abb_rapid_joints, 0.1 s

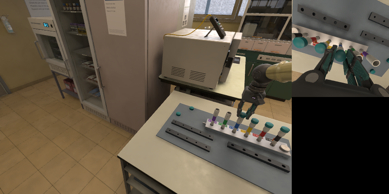R joints 140 42 19 95 -54 -61 43, 763 -441 187, 1 -1 -100, 38 92 -1, 29. Torso joints 654. Base. Camera 138 11 672, 82 11 -56, 13 -99 0
MoveAbsJ [140.3,42.1,19.0,95.4,-53.5,-60.7,43.3], vmax, fine, tool0;
g_MoveTo 29.3;
Set_torso [654.4];
Set_base [0.0,0.0,0.0];

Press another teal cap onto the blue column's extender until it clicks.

MoveAbsJ [139.7,42.3,18.9,95.4,-53.4,-60.0,43.1], vmax, fine, tool0;
g_MoveTo 18.9;
